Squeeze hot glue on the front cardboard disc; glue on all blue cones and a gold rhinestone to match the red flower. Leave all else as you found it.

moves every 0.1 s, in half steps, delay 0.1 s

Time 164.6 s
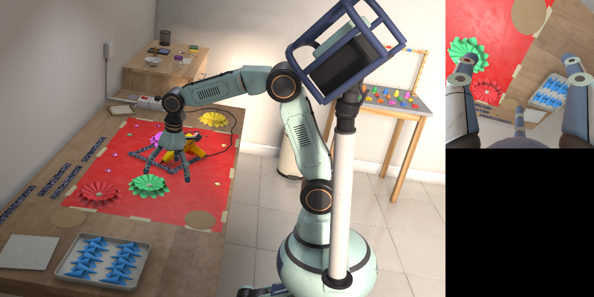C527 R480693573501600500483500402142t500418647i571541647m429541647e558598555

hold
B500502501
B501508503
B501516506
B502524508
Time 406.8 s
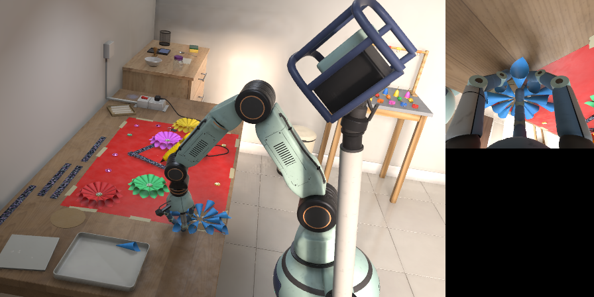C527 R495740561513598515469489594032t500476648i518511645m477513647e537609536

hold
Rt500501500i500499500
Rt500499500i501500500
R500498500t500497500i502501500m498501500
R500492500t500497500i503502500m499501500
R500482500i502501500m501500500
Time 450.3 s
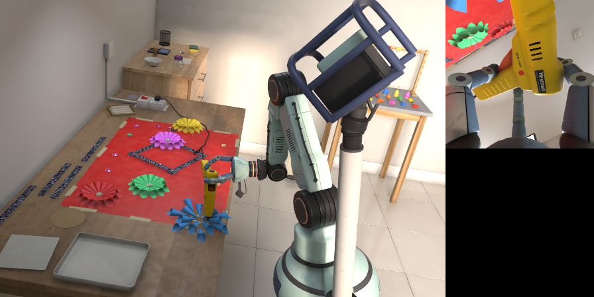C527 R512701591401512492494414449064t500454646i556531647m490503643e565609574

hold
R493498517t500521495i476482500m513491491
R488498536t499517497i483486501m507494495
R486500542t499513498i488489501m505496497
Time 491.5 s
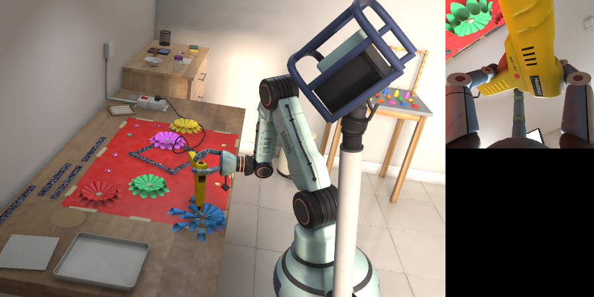C527 R501700603400505497498414449057t500453646i550525647m493502643e560615578

hold
hold
R500494496t500526494i479485499m515486487
R499490491t500519497i488490501m508489493
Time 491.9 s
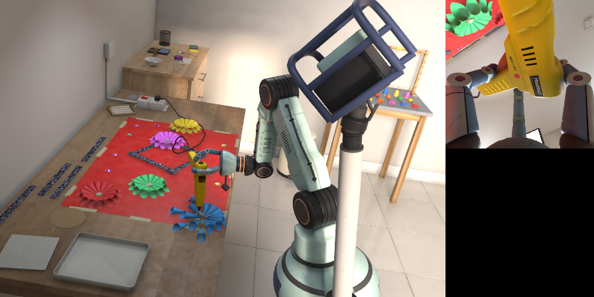C527 R501700603400505497498414449058t500453646i550525647m492502643e560614577

R498488488t500515498i494493501m504491496
R498490488t500513498i497495501m503493497
R499494493t500513498i498497501m502494497
R499496497t500513499i498499501m501494498
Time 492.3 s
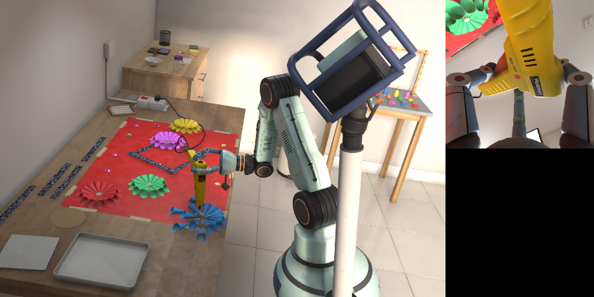C527 R500698601400505497498414449065t500448646i554527647m492505644e560612575

Rt500513499i498500501m500492498
R501498498t500512499i498500501m499492498
hold
Rt500511499i498499500m499493498
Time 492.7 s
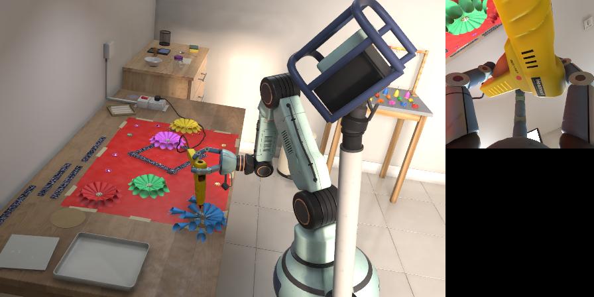C527 R500698601400505497498414449069t500447646i556529648m491506645e560612575

Ri498499501
R500496500
R500476500i499499501
R499460508496502499500
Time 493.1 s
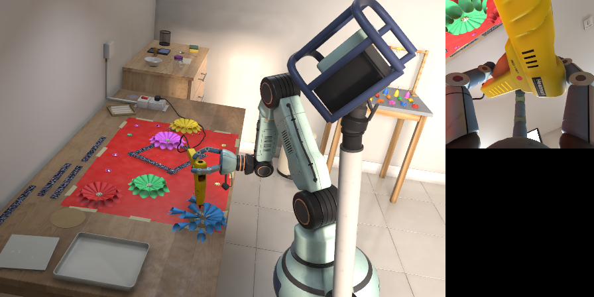C527 R500697601400505497498414449071t500447646i558530648m490507644e560611573

R491484555484520491500
R484518605471540486500t500510500
R481524634470550490500
R484514644475554497500
